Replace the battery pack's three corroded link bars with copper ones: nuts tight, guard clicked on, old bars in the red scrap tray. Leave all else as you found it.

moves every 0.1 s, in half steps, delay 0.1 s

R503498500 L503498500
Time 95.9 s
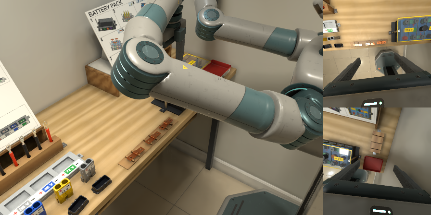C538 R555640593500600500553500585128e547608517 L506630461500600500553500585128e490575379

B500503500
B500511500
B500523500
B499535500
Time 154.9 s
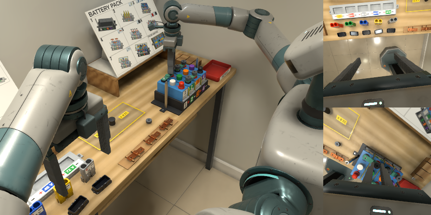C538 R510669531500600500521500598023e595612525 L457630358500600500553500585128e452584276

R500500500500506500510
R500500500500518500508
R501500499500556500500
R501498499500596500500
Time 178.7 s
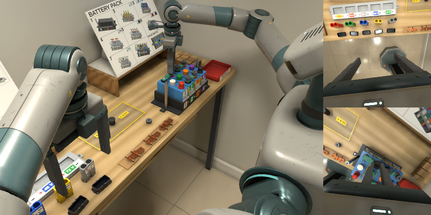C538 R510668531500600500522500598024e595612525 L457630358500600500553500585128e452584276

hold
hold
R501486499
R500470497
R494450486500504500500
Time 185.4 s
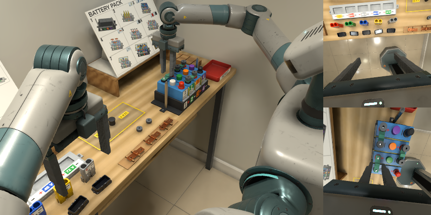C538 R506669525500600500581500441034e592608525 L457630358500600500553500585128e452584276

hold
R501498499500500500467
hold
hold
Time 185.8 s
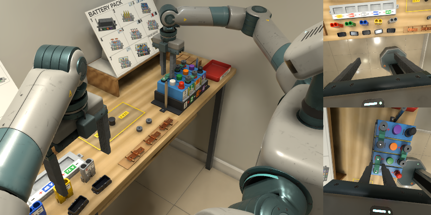C538 R506671525500600500581500441025e592608525 L457630358500600500553500585128e452584276

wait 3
R501490499
R501478499
R501462499
R504450501
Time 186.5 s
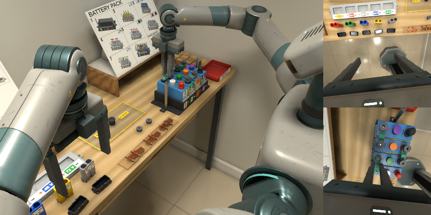C538 R506670525500600500581500441019e592608525 L457630358500600500553500585128e452584276

R517440511
R537440528
R565454551
R587474571
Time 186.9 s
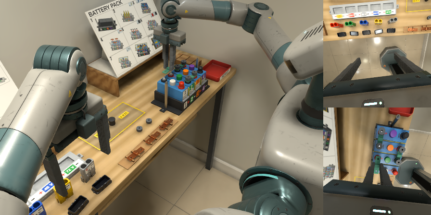C538 R508661527500600500581500441019e593605524 L457630357500600500553500585128e452584276

R603490584e585504506
R607496588
R608498590
R607498588
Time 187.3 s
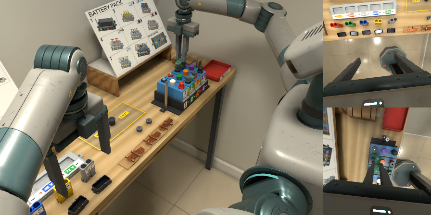C538 R524658540500600500581500441019e607605525 L457630358500600500553500585128e452584276

R608498590
R610498588
R610498588
R608498587
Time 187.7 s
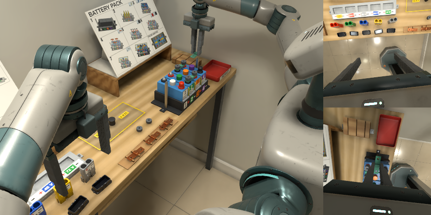C538 R542658555500600500581500441019e620608525 L457630358500600500553500585128e452584276

R606504587
R601514583
R585544568e534514495
R565574551
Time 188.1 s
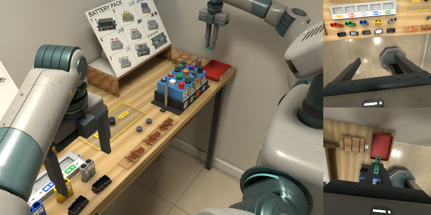C538 R560659570500600499581500441019e629611524 L457630358500600500553500585128e452584276

R538606530
R518622513
R507626501
R503618497
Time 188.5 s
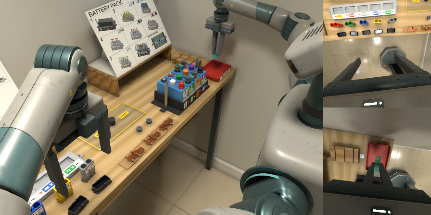C538 R568675577500600500581499441019e633615523 L457630358500600500553500585128e452584276

R501594496
R500570497
R500546497
R500530497
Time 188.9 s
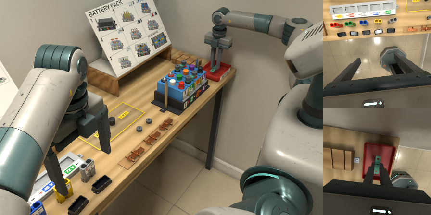C538 R568693577500600500581500441019e634620523 L457630358500600500553500585128e452584276

R500516497
hold
hold
R501498499500500500510
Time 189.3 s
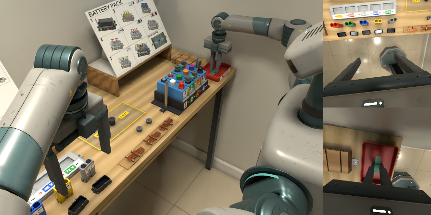C538 R568697577500600500581500441019e634621523 L457630358500600500553500585128e452584276

R501498499500500500506
hold
hold
hold
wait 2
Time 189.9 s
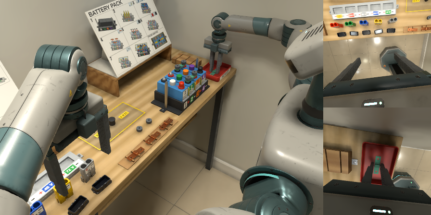C538 R568697577500600500581500441025e634621523 L457630358500600500553500585128e452584276

hold
hold
hold
R500494494
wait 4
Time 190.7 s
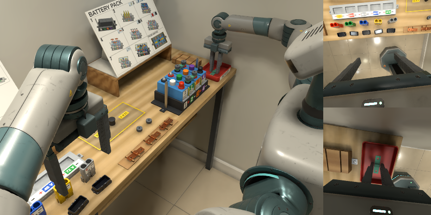C538 R568697577500600500581500441025e634621523 L457630358500600500553500585128e452584276

R501480499
R501458499
R499420499e494476500
R500390497
R499366496
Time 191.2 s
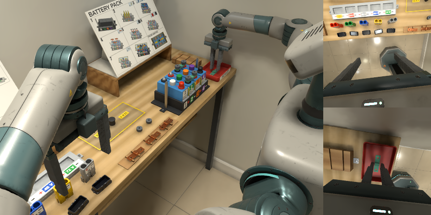C538 R568692577500600500581500441025e635620523 L457630358500600500553500585128e452584276

R499358493
R490364479
R476380459500500500513
R459416428
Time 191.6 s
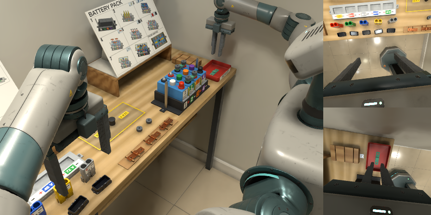C538 R568669576500600500581500441025e634614523 L457630358500600500553500585128e452584276

R444448401
R431476382e483484503
R427490375
R424496372
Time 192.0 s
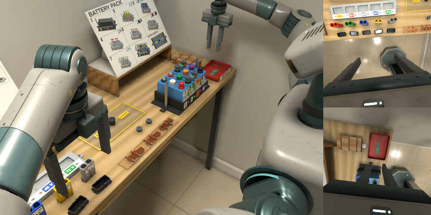C538 R559658562500600501581501441038e633611523 L457630358500600500553500585128e452584276

R426498371
R426498371497502500500
R426500371
R426500371e436480507
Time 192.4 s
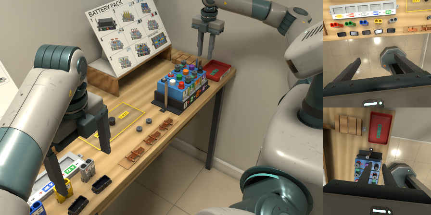C538 R546658542500600501581501441038e628609524 L457630358500600500553500585128e452584276

R424500370
R424498370
R426500371
R424500372
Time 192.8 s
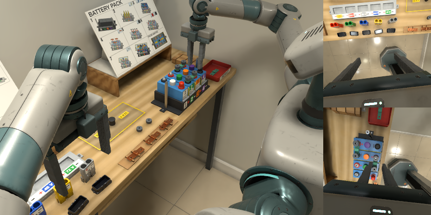C538 R533658521500600501580500441038e617606525 L457630358500600500553500585128e452584276

R424500372e400476495
R426498374e391474490
R427498372e388470484
R427502372
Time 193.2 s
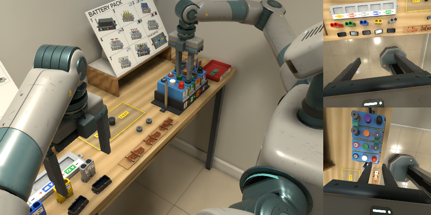C538 R520658500500600500580500441038e601602525 L457630358500600500553500585128e452584276

R428510377
R438534392
R451564413
R471600445e442538490
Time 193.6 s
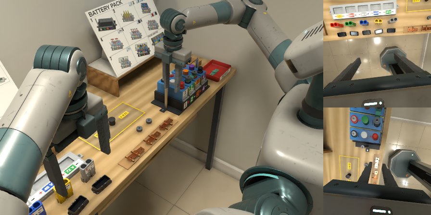C538 R508660480500600500580500441038e582599521 L457630357500600500553500585128e452584276

R486622472e463556497
R499622490
R501608499
R503580500
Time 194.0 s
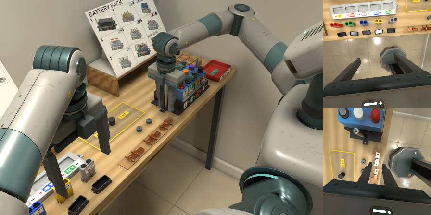C538 R504678473501600500580499441038e574607520 L457630357500600500553500585128e452584276

R503554500
R501528499501500501500
hold
hold
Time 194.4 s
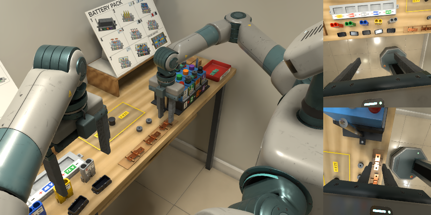C538 R504690473500600500580500441038e574613521 L457630357500600500553500585128e452584276

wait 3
R501500501
R503500503
hold
hold
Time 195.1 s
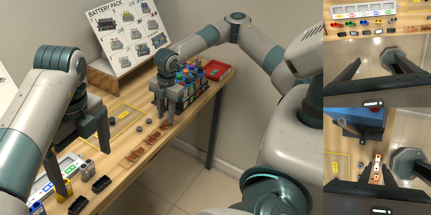C538 R504690473500600500581500441038e574614521 L457630357500600500553500585128e452584276

hold
hold
R503510500
R504522501500498500500
R504532501
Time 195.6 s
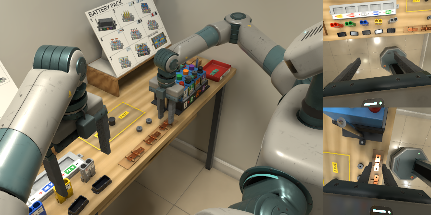C538 R504691473500600500581500441038e574614521 L457630357500600500553500585128e452584276

R503530500
R501520499
R501508499
hold
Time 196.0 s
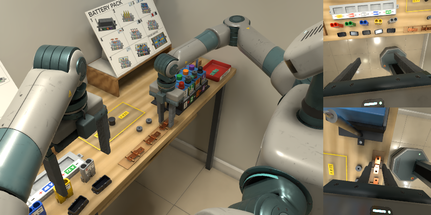C538 R504696473500600500581500441038e574617521 L457630358500600500553500585128e452584276

hold
R503498500500500500462
hold
hold
